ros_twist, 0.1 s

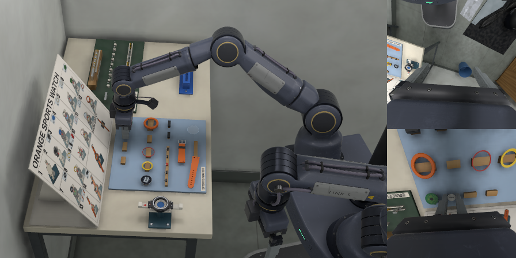R 603 -395 28, 0 0 -100, 26 96 0, 19. L 400 197 321, 0 0 -100, 0 100 0, 110. Base. Camera 763 766 1384, -21 -63 -75, -97 25 6

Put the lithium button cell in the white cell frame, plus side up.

right_twist: {linear: {x: 0.002, y: 0.007, z: 0.070}, angular: {x: 0.00, y: 0.00, z: 0.00}}
right_gripper: {position: 0.016}
left_twist: {linear: {x: 0.000, y: 0.000, z: 0.000}, angular: {x: 0.00, y: 0.00, z: 0.00}}
left_gripper: {position: 0.110}
cmd_vel: {linear: {x: 0.000, y: 0.000}, angular: {z: 0.00}}
